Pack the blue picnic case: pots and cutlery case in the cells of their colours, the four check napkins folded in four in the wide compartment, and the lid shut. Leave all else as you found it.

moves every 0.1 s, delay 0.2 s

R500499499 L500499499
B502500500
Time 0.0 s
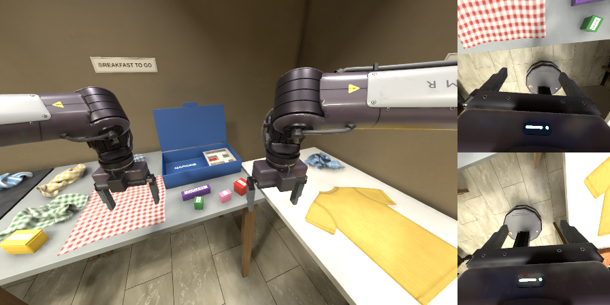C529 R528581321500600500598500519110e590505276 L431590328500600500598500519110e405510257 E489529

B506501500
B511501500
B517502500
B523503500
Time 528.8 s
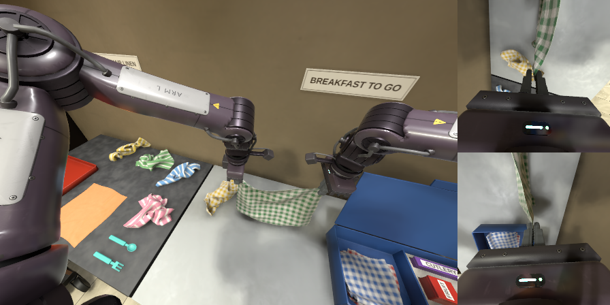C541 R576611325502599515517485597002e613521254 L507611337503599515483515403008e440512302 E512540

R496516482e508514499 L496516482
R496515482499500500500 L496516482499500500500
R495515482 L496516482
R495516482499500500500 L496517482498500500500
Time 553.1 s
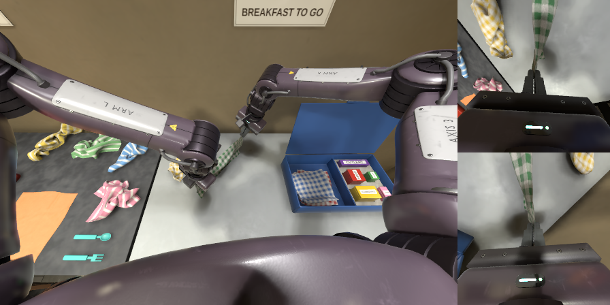C555 R515631366478596516424473559002e585538309 L471631307479596516577526441002e425523292 E492554

R509512491499500498500 L510513491
R509511491499499498500 L508512492499500498500
R509511491498499498500 L508512491498500498500
R508512491498500497500 L509512491498500497500
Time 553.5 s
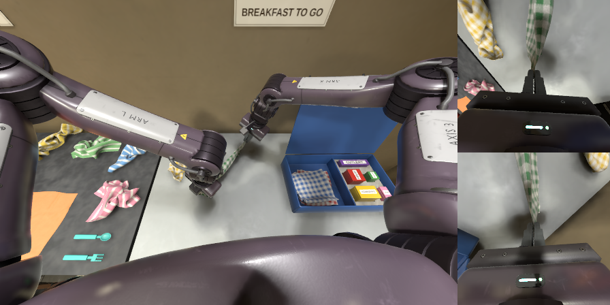C555 R520637363480597515423475559002e587541309 L475637304481597515577524441002e428528295 E492554

R508512492498500497500 L509512492498500497500
R508512492498500497500 L508511492498500497500e504508503
R509511492498500497500 L509512491498500497500e505508503
R509511491498500498500 L509512491
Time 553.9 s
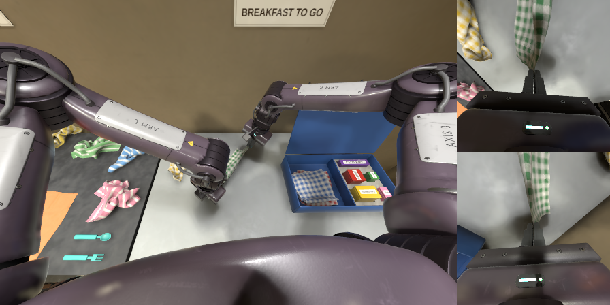C555 R524643359484598512422480559002e588543309 L479643301485598512578520440002e430533296 E492554

R509512491498500498500 L508512492498500498500
R509511491498500497500 L509511492498500497500
R508511492498500497500 L508511492498500497500
R508511492499500497500 L508511492498500497500
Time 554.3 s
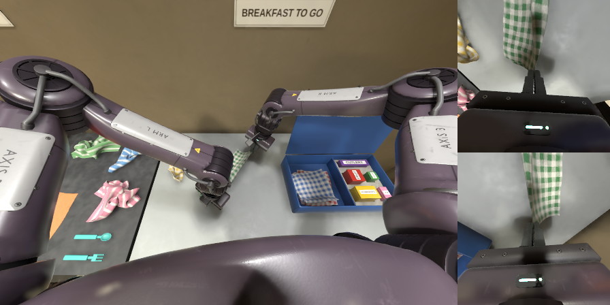C555 R528649356487599508422485560002e588545309 L484649297488599509578515440002e433537298 E492554

R508511491499500497500 L509512491498500497500
R509511491498500498500 L509512492499500497500
R509512491498500498500 L509512492499500497500
R509512492498500497500 L509511491498500497500
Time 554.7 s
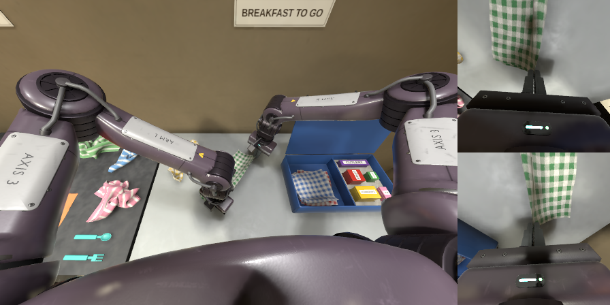C555 R532654353492599506421490560002e589547309 L488654294492600506579510439002e434542299 E492554

R508511492498500497500e495503503 L508511491498500497500e502516501
R508511491498500498500e496502502 L508512492498500498500e498521500
R508511491498500498500 L508512492498500498500e499520500
R508511492498500497500 L509511492498499497500
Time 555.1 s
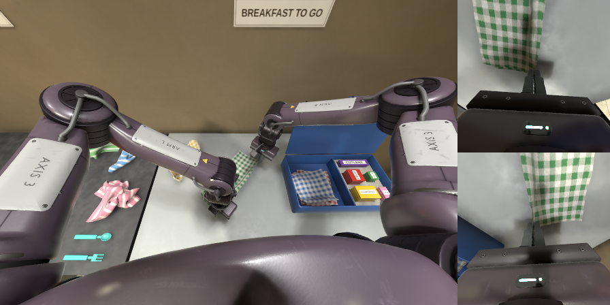C555 R536660350495600503421495561002e588549309 L492660291496600503579505439002e435548299 E492554

R508510493499500497500 L508510492498500497500
R505506495 L504506495
L501501498
hold
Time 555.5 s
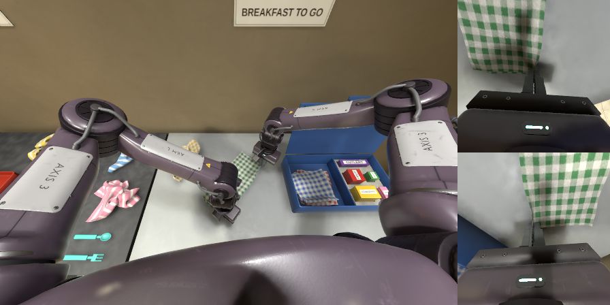C555 R540665347499600500421499561002e588550309 L496665288500600500579500439002e436555299 E492554

hold
hold
hold
R499499499500500500514 L499500499500500500514
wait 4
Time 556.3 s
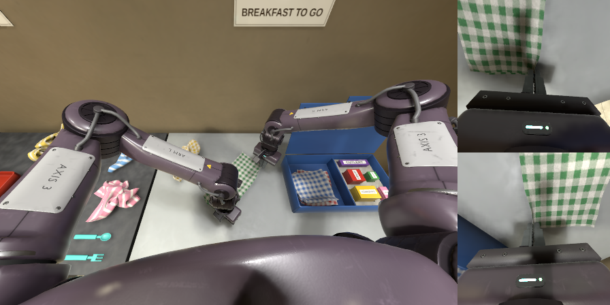C555 R541666346499600500421499561002e588550309 L496665288500600500579500439002e436555299 E492554

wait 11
L500499499
hold
hold
hold
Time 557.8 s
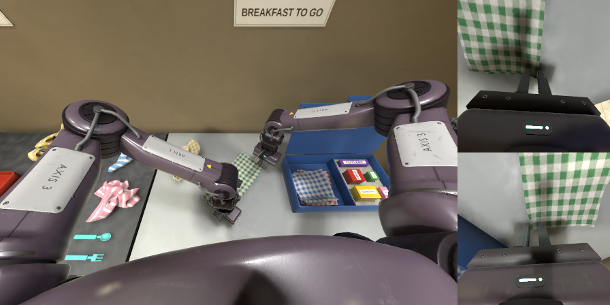C555 R541666346499600500421500561016e588550309 L497665287500600500579500439016e436555299 E492554

R504498495 L503499495
R507498492e508504495 L506499492
R509498491e511505495 L508499491
R509499491e510506495 L508499492501500500500
R508497492500500499500 L506498493
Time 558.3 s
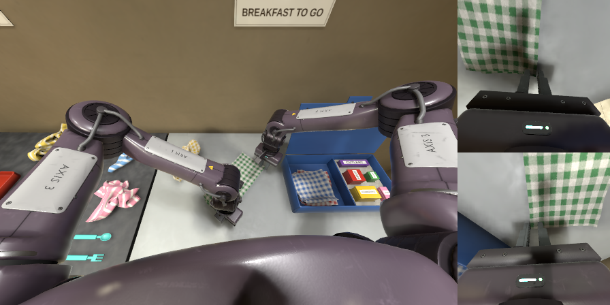C555 R543665345499600500421499561016e591551308 L498665286500600500579500439016e438556299 E492554

R506496493 L505496494
R505493494 L504493495
R504489496500501500500 L502491496
R503486498 L502488497
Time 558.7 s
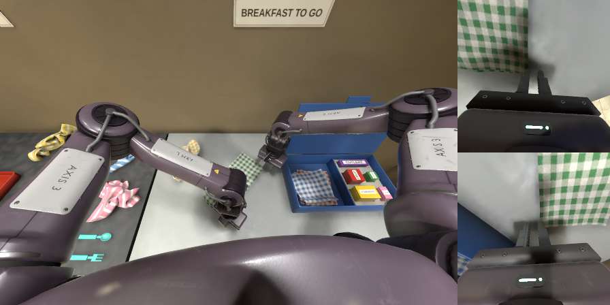C555 R546665342500600500420500561016e594552306 L501665283500600500579500439016e441557300 E492554

R502486497 L501486498
R500486498 L500487498
R498485500 L499487499
R497486500 L497486501
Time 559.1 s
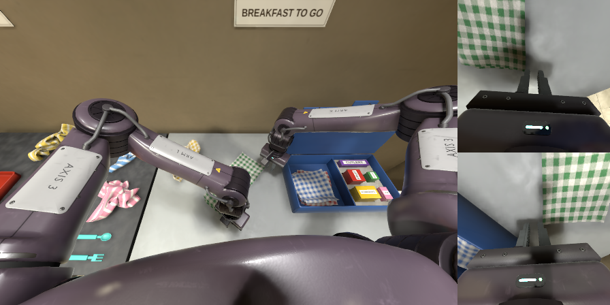C555 R548660340500600499421501561016e597549304 L502660282500600501579500439016e441554300 E492554

R496486502 L496486502
R494485503e499498501 L495486502e494488499
R494485503e495493503 L494486503
R494485503 L494486503
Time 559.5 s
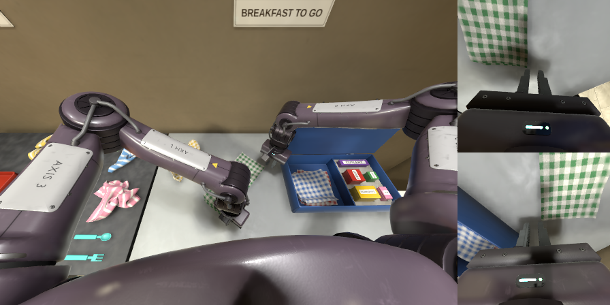C555 R547654341500600500421500561016e598547303 L502654283500600501579500439016e439551300 E492554

R494485503 L494486502
R494486503 L494486503
R494486503 L494486503
R496491501 L496492501
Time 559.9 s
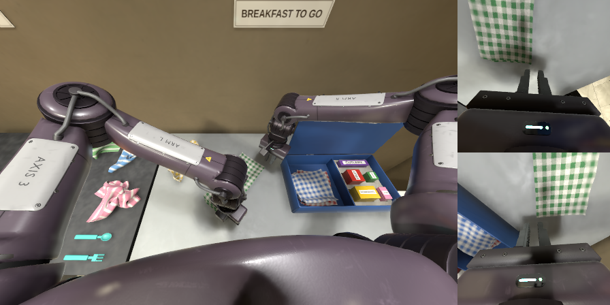C555 R545648343500600500421500561016e597544304 L499648285500600500579500439016e435546299 E492554

hold
L500499499
hold
R500501499500500500508 L499501499500500500508
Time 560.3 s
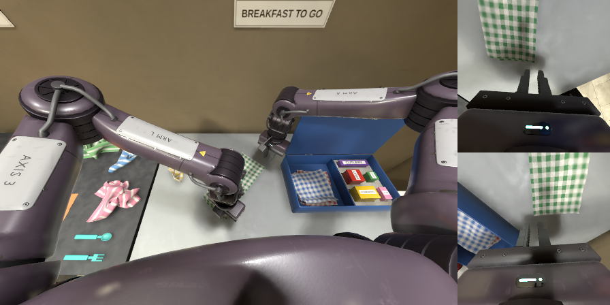C555 R543644344500600500421500561016e596543304 L498645286500600500579500439016e433544299 E492554

R499511499 L498511500
R497521500 L498521501
R497526501 L498525502
R498526501 L498526502
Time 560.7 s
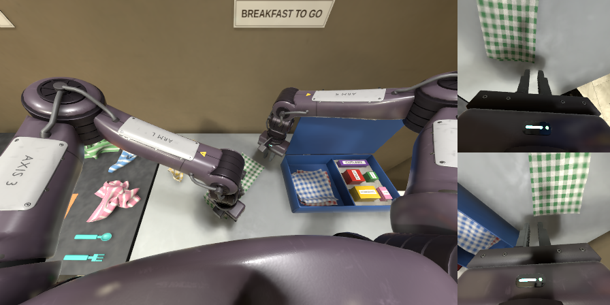C555 R543647344500600500421500561016e596544305 L498647286500600500579500439016e433545299 E492554

R498525500 L498525501
R498524499 L498525500
R498524499e490510506 L499525500e505513500
R499522499 L499522500e506510500
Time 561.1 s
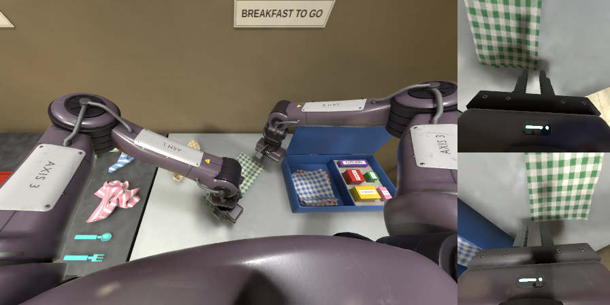C555 R542658345500600499421500561024e592550307 L497658287500600500579500439024e435553299 E492554

R500513499 L499513499
R499503499
hold
hold
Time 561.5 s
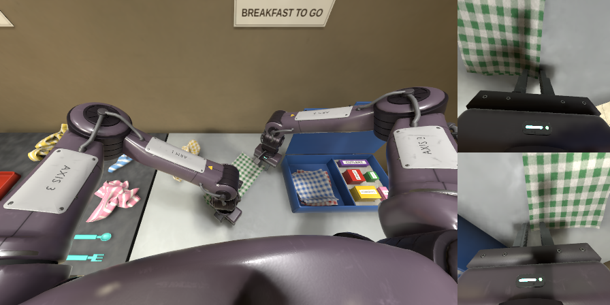C555 R542667345500600499421500561024e589553308 L497667287500600500579500439024e437557299 E492554

hold
hold
R500500499
R500501499 L499501499
R500502499 L499502499
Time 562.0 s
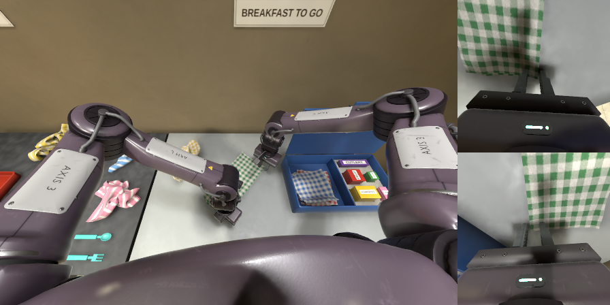C555 R542667345500600500421500561024e589553309 L497667287500600500579500439024e437557299 E492554

R499503499 L499502499
L499502499
L499503499
hold
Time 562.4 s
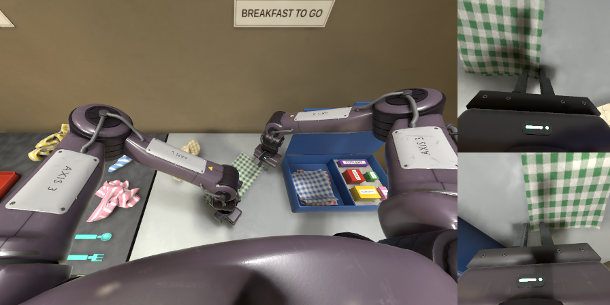C555 R542668346500600500421500561024e589554309 L497668288500600501579500439024e437558300 E492554

hold
R500502498500499499497 L499502499499500500497
hold
R500502499500500500500
hold
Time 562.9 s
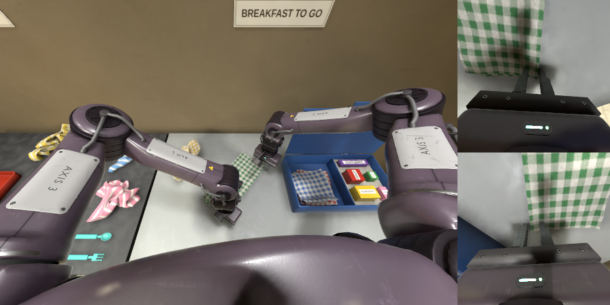C554 R542668346500600500421500561024e589554309 L497668288500600500579500439024e437558300 E492554

hold
R500502498499500499497 L500502499500500499497
hold
R501502497500500499497 L500501498500500500497
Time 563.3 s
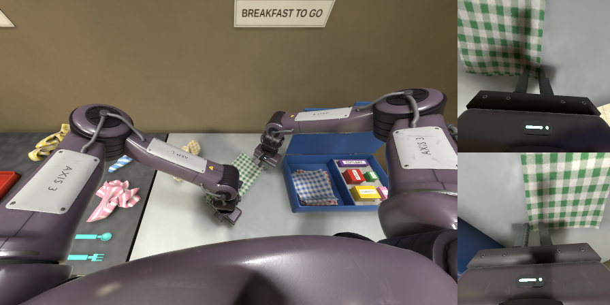C555 R542668346499600500421499561018e590554309 L497668288500600500579500439019e437558300 E492554

hold
R501502497499500500497 L500502498499500500497
hold
R501502497500500499497 L500501498500500499497
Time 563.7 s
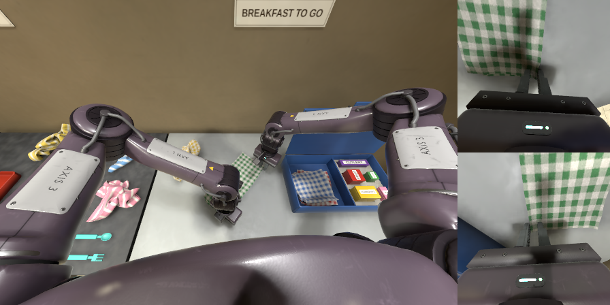C555 R542668346500600501421499561013e589554309 L497668288499600501579501439013e437558300 E492554

hold
R501503497499500499497 L499502499500500500497
hold
R500502498500500500497 L499502499500500500497
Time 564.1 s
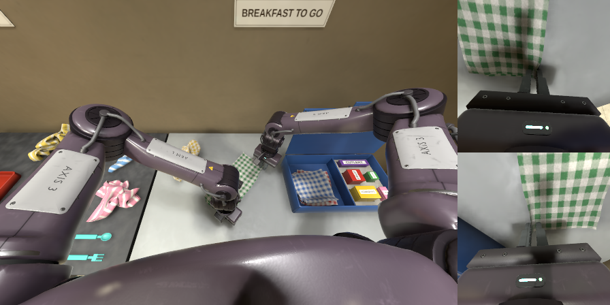C555 R542668346500600501421499561005e590554309 L497668288500600500579500439007e437558300 E492554

hold
L499502499
R500503498499500499500
hold
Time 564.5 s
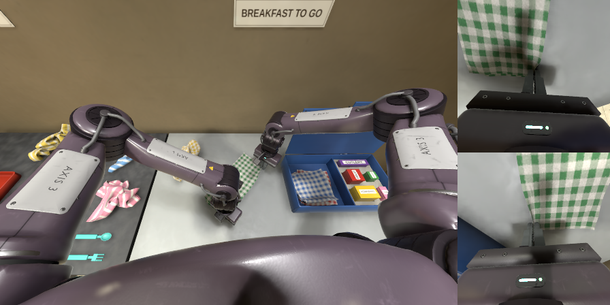C555 R542668346499600501421499561002e589554309 L497668288500600501579501439002e437558300 E492554

R500503498500500500507
R500503498500500500500
hold
hold
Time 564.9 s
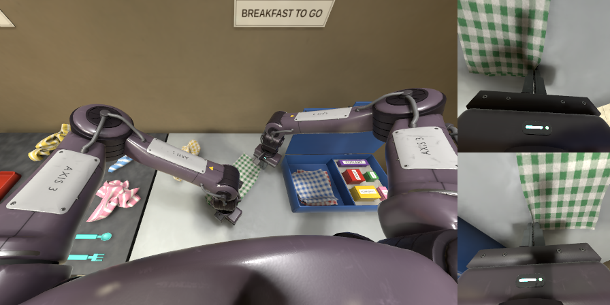C554 R542668346499600500421499561002e589554309 L497668288500600501579501439002e437558300 E492554

hold
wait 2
R500502498500500499490
hold
R500503498499500500500
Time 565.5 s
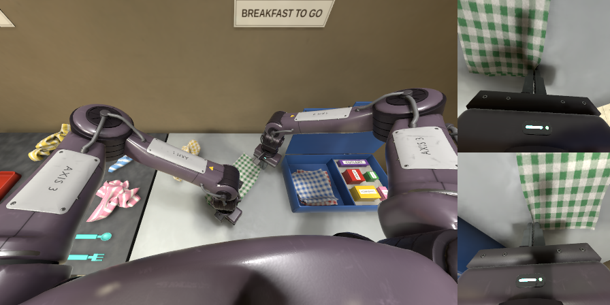C554 R542668346500600500421500561002e589554309 L497668288500600501579501439002e437558300 E492554

hold
hold
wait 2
R498496499 L497496500
R496489500500500499500 L495489501499500499500
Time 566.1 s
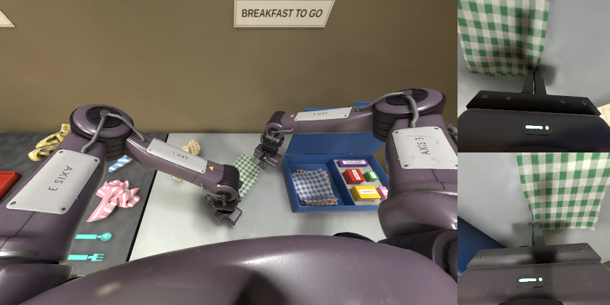C554 R542668346500600500421500561002e589554309 L497668288500600501579501439002e437558300 E492554

R495484502 L495485502
R494483502 L494484502500501500500
R493482503 L493483503
R492481505501500501500 L492482505501500501500
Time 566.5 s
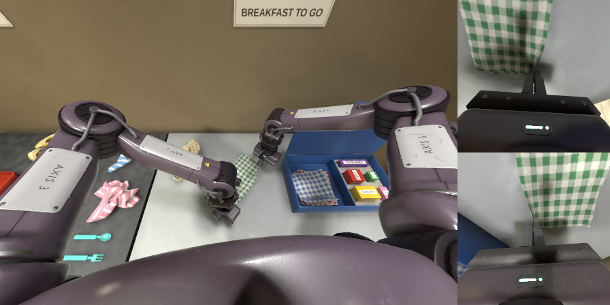C555 R541664346500600500421500561002e589552308 L496664288501600500579499439002e434555299 E492554

R490481506 L490481507501500502500
R490481506501500501500 L490481507501500502500
R489480507501500502500 L490481507e492482497
R489481506501500502500e494491502 L489481506501500501500e492483497
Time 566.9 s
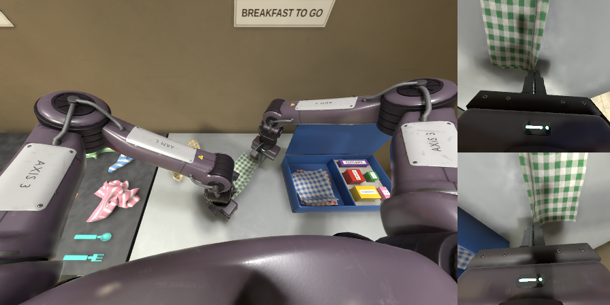C555 R537656348499600501421499561002e589549309 L492656291499600501579501438002e430549299 E492554

R490480506 L489481506502500502500
R489480507501500501500 L490481506
R489481507502500501500 L490481507501500501500
R489480507502500502500 L489481507501500502500
